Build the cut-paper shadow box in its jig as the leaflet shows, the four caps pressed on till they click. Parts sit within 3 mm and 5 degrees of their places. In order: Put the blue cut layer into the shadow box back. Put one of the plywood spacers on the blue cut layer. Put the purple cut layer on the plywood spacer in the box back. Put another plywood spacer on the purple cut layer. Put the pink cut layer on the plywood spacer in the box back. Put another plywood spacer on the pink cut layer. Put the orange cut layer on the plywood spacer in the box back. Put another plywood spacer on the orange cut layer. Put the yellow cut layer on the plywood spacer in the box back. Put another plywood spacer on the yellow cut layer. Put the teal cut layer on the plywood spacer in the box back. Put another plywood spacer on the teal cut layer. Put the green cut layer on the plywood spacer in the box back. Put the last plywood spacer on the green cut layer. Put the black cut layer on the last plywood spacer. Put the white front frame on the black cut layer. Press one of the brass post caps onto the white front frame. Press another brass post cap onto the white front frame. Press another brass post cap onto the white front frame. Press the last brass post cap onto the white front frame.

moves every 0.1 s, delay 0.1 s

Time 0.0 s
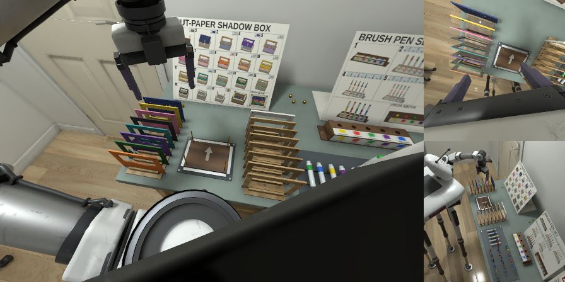C555 R473559328500600500594500534110e414535267

hold
R500498500
R500494500e500494500
R500488500e500487500
R500481500e500481500
R500476500e501478500
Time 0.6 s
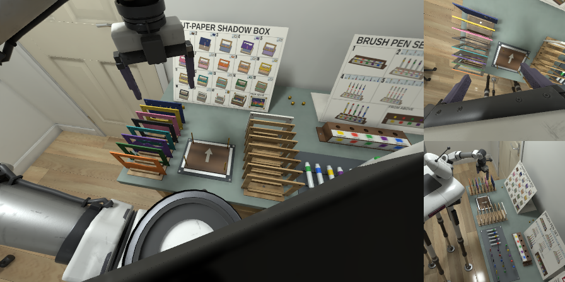C555 R473559328500600500594500534110e414536267

R500473500e501477501
R500475500e501477501
R500478500e500478500
R500480500e500478500
R500479500e500478500
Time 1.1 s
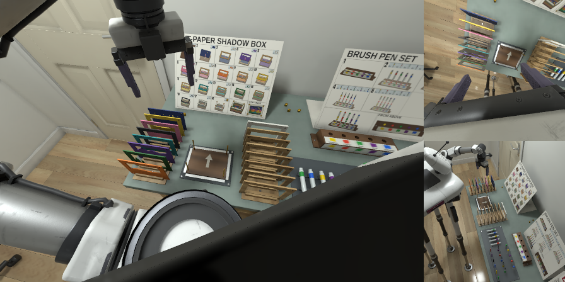C555 R473557328500600500594500534110e415535268

R500478500e500478500
R500477500e500478500
R500477500e500478500
R500480500e500479500
R500481500e500479500
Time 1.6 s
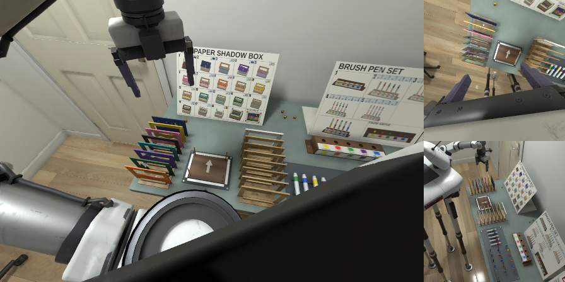C555 R473557328500600500594500534110e415534268

R500479500e500479500
R500479500e500479500
R500479500e500479500
R500480500e500479500
R500481500e499480500
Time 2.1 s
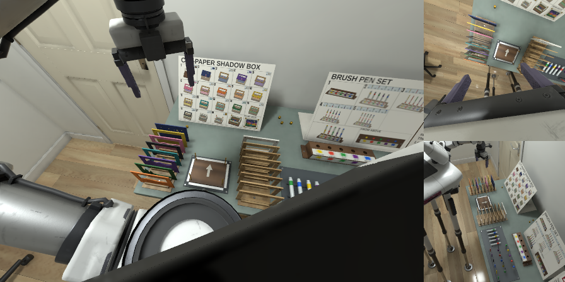C555 R473558328500600500594500534110e415535268

R500485500e498481499
R500490500e499486499
Re499495500
hold
hold
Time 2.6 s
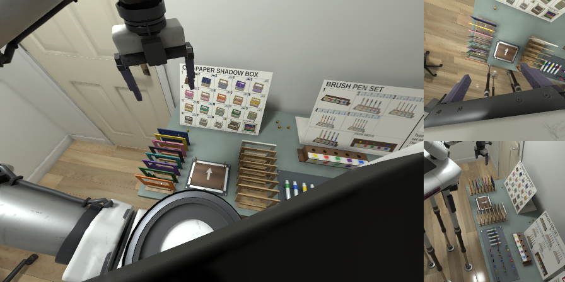C555 R473560328500600500594500534110e414535267

hold
hold
B497502497
B492507492
B485514485
B478520478
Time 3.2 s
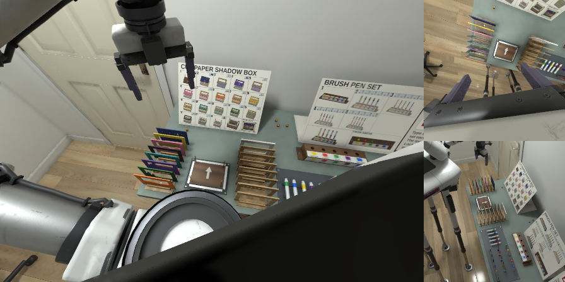C555 R473560328500600499594500534110e414535267

B472526472
B466531466
B462536461
B458540457
B455543454
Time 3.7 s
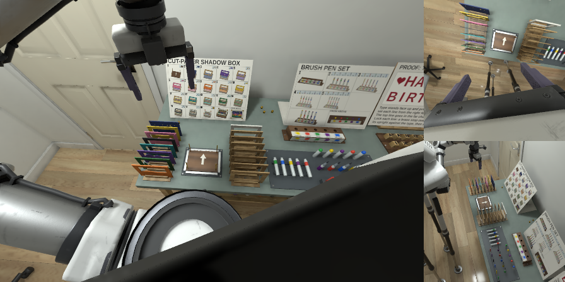C555 R473560328500600500594500534110e414535269

B453545451
B452547450
B452547450
B452546451
B454544452
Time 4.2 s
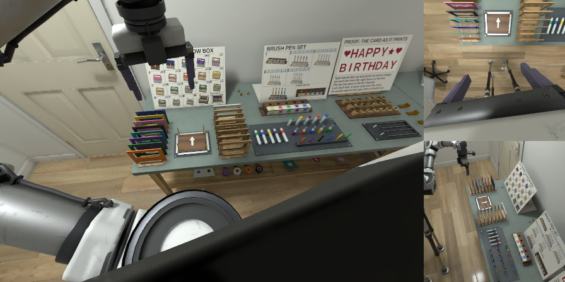C555 R473559328500600500594500534110e414535269

B457541455
B461537459
B465532465
B470527470
B476522476
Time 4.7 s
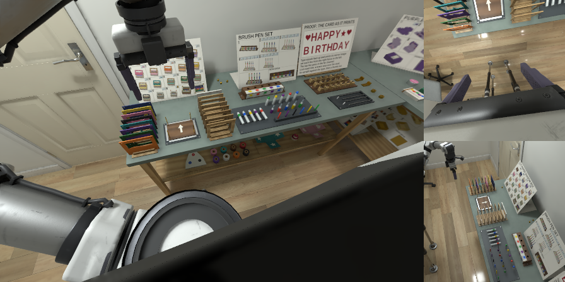C555 R473559328500600500594500534110e414535269

B483516482
B490510489
hold
hold
hold
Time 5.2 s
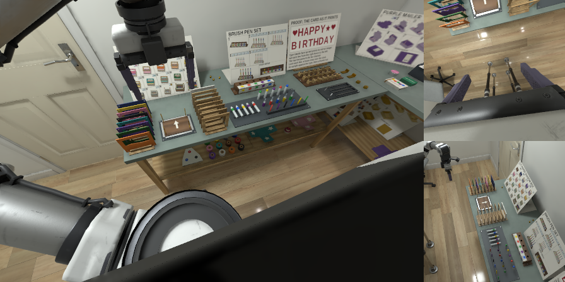C555 R473559328500600500594500534110e414535268

hold
hold
R503505503495494488460
R506510507491488476460
R507512510488484467460
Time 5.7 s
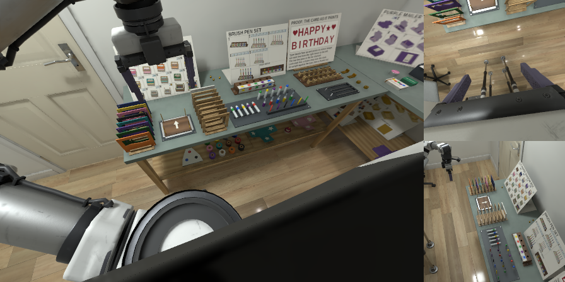C555 R473561328511599496591492540110e413537268

R508509510487482465500
R509505512486481463500e485546494
R509503515485480462460e487548491
R507501518484478461460e489553489
R505499521483477461460e492556488
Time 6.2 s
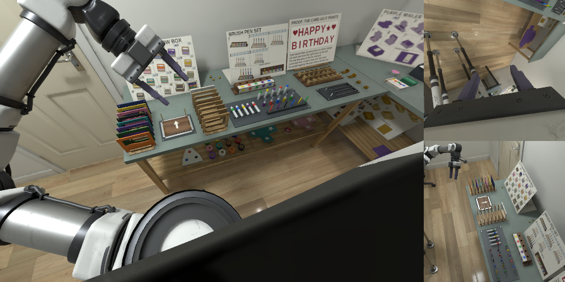C555 R478564335570570489555457572060e406559266

R502496524483477461469e495558484
R500495526482477461500e499557483
R498495528481477462500e502554480
R496496530481477463500
R493497532481477465500
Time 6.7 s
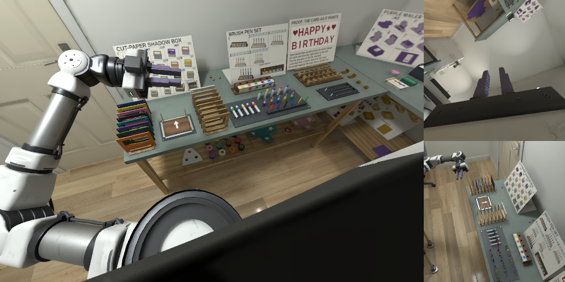C555 R478562348599509513491469595022e404587259

R491497533480477466500
R490499533479478467500
R489501533479479468500e511531484
R487503532479479470500
R486505531478479472500
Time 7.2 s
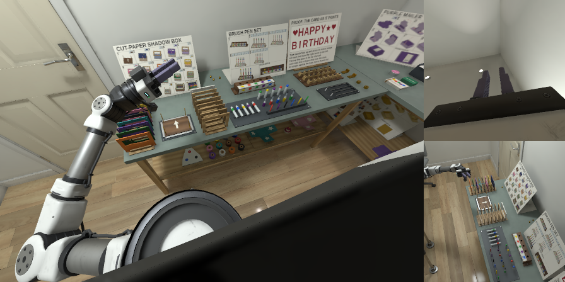C555 R473562365578467554451522584022e409608250

R485508529478479474500
R485511527477480476500
R485515525476481478500
R485518522476481479500
R485520519475482481500
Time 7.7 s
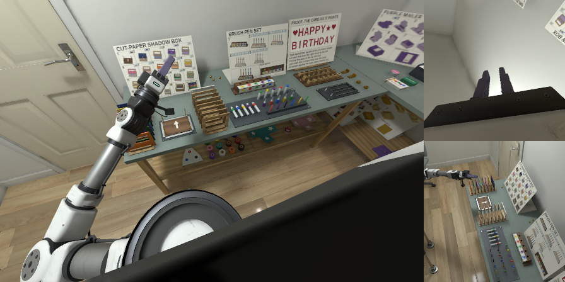C555 R465568379537471588448572546022e411612247

R485522516475482483500e489472512
R485524513474482486500e489467517
R486526510474483487500e490463520
R486527508473484488500e490456521
R486527505473484490500e493454524
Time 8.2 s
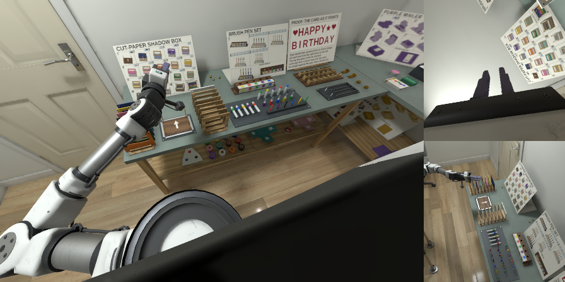C555 R457580386504508600466594494022e406598253

R487527502472484491500e497455528
R488527500472484491500
R489526497471485491500
R490525495471485492500
R491523492470486491500
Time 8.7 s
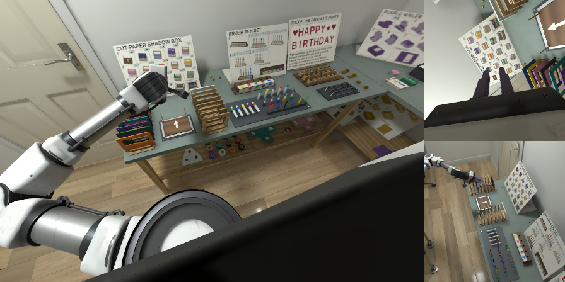C555 R450594385483555582490581443022e404577266

R492523489470487490500
R493521486471488489500
R495519484471489489500
R497518483471490488500e509490523
R498516483471491487500e509493522
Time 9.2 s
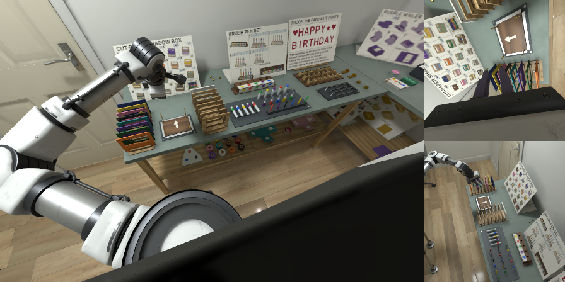C555 R447604379483590539517542411022e408567279

R499515482472493486500
R499512482474494486500
R500507488484496491500
R500502495
R500500499499500500500
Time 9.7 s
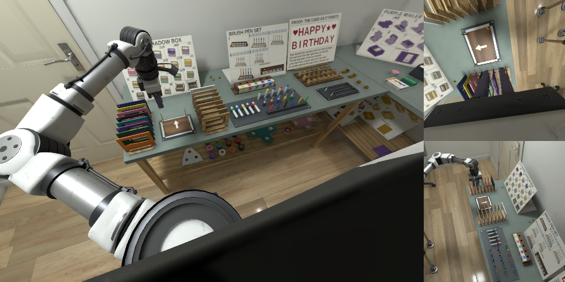C555 R447610371500600500532500405022e412567288

hold
hold
hold
hold
R494504507499500504500
R487508515497500509500
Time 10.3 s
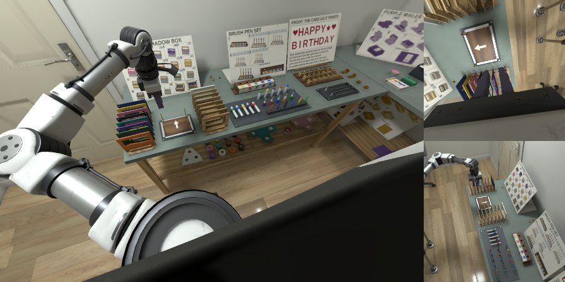C555 R446610371499600500532500405022e412567290

R478514526495500515500e517488529
R472517534493500520500e525488539
R466521540492500524500e533492547
R464524543492500525500e538499548
R463526544493500525500e543506549
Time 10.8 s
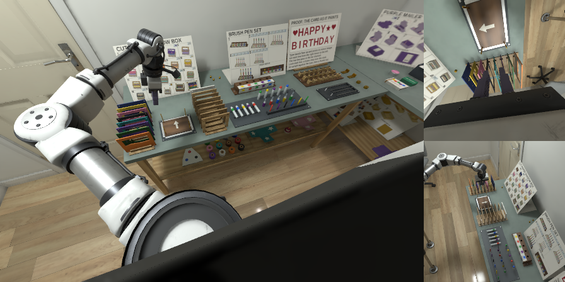C555 R435617384473596490532499405022e422563305

R464528543493500524500e548516548
R468529539494500522500e550524544
R472527534495501519500e552528540
R478521526496501514500e546526529
R485514518497501510500
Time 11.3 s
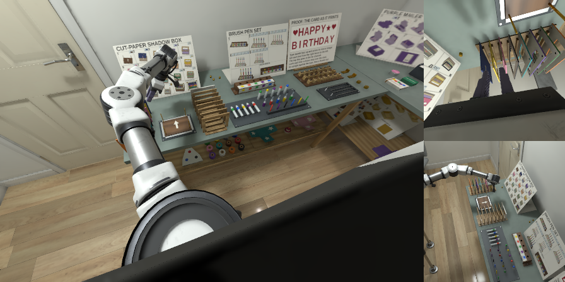C555 R418629404440577479533499405022e446571328

R492507509
hold
hold
hold
R494504499500500501500
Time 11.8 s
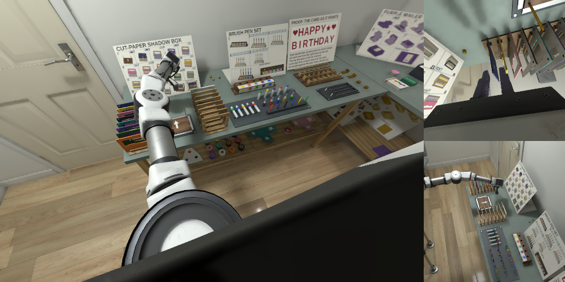C555 R414634409433571477532499405022e456578334

R489508499500499501500
R486511498
R488509499
R492505499500500501500
hold
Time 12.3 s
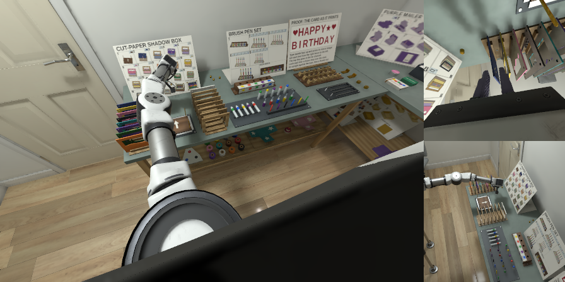C555 R409637409433570477533500405022e457581334

hold
hold
R500500499500500500478
hold
R500500500
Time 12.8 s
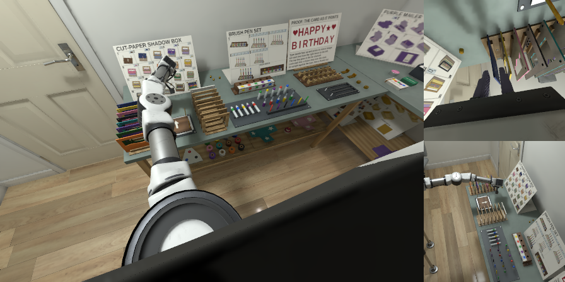C555 R408637409432570477533500405022e457581334

hold
hold
hold
R500498500
R500488500
R502475500
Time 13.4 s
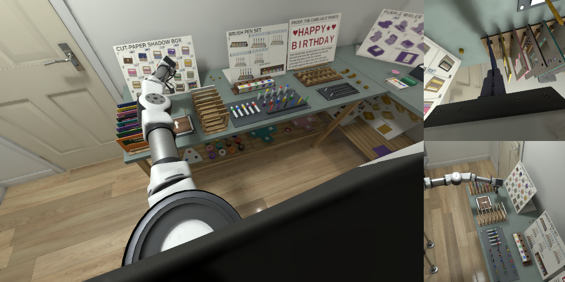C555 R408637409432570477533500405002e457581334

R509459498
R517449495e485465492
R523441492500500499500e485459489
R528440489501500497500e486459488
R536449481504500492500e476458478
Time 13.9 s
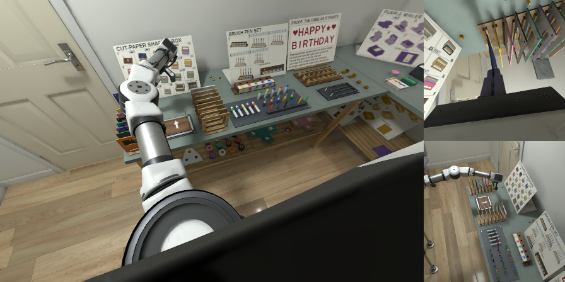C555 R414617407432570477532500405002e451567331

R543462470508501486500e462463468
R547476461510501480500
R549484457512502477500e452486454
R548490456512502476500e458484451
R548492455512502476500e462489450
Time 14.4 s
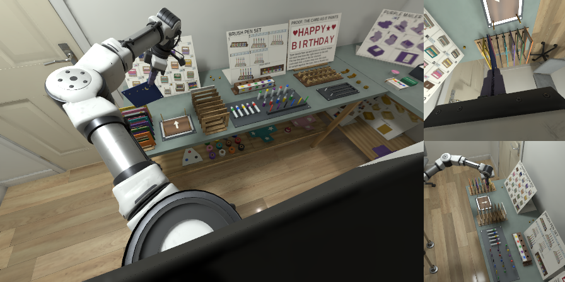C555 R435600392451587490530507405002e432552313

R548494454512502476500e464501451
R547496454512502475500e465515453
R546498455511502475500e467525454
R546501458511502474500e472532458
R546508468509502472500e477549468
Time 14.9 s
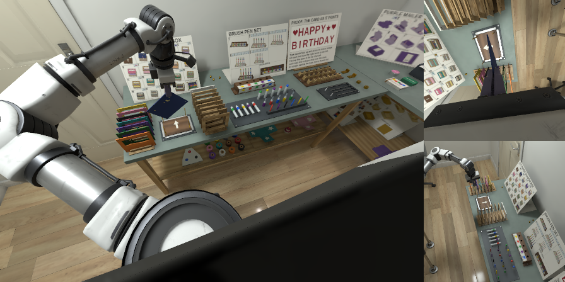C555 R459597369489599513531515406002e414553289

R546516480506502470500e484562480
R544527497502502468500
R541534511499502468500
R538539519497502469500
R535539521496502471500e514563508
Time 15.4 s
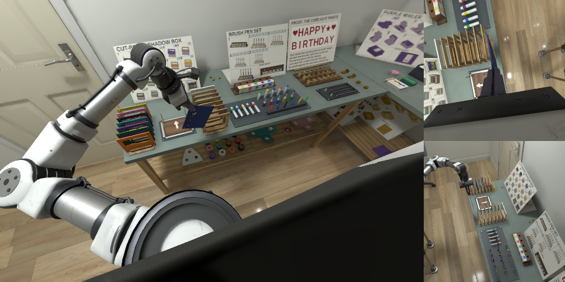C555 R482608362539590521534507406002e408583280

R527536520497501477500
R518531517497500484500
R509526515498500491500
R501521513498500496500
R498513508
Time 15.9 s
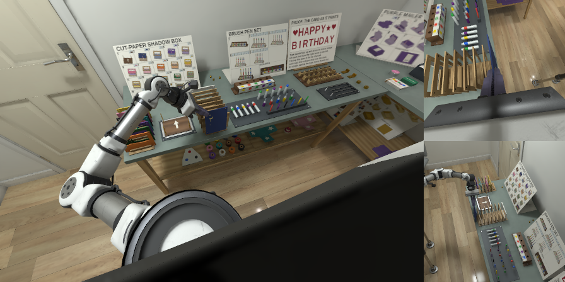C555 R494626372569571515532489406002e416608285

hold
hold
R500499500
hold
hold
R500499501
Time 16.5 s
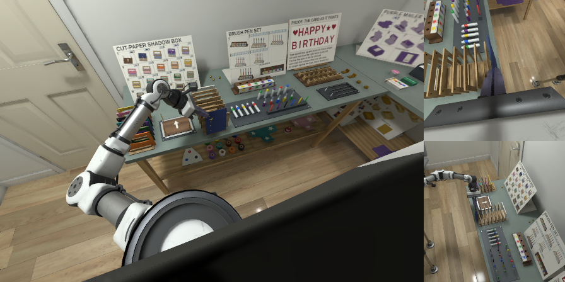C555 R494628373569571514532488406002e416609285

hold
hold
hold
R500502503
R501505505
R501506507499501500500
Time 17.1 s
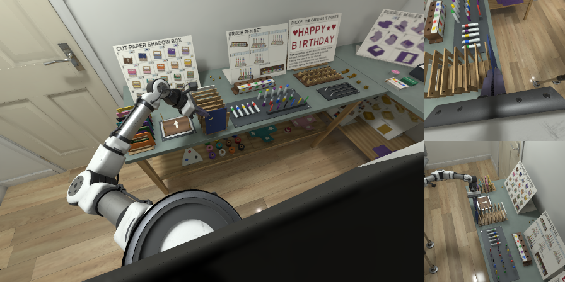C555 R494628375569571514532488406002e417608286

R501506507
R501505506
R501505505499500500500
Re500496504
hold
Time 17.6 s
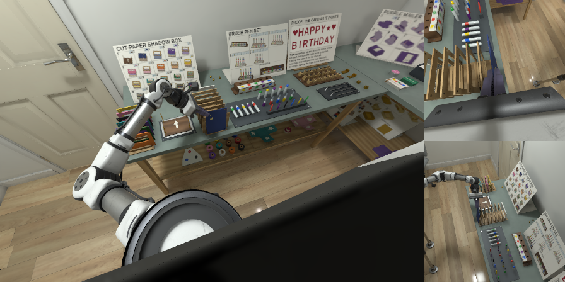C555 R494631378570571512531486406002e418609289

R500500500
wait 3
R500500500500500500540
R500500500500500500540
R500500500500500500540
R500500500500500500540
R500500500500500500540
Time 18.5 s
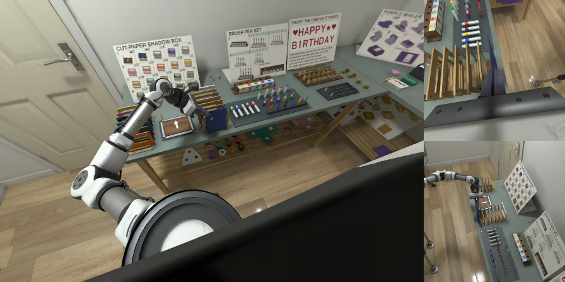C555 R494631378569571512531486406003e418608289

R500500500500500500540
R500500500500500500540
R500500500500500500540
R500500500500500500540
R500500500500500500535
